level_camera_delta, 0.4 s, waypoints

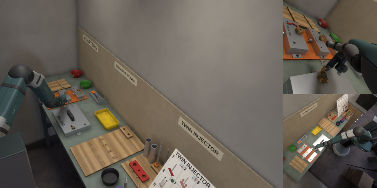R -428 1015 1238, -1 95 30, 21 -29 93, 0, tips 52 87 90, 16 54 126, 6 44 75. Base. Camera 1069, 7 57 82, 99 -12 0

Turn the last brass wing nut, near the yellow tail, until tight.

R506499464501502500500t479459490i496499500m500500501 B500500500
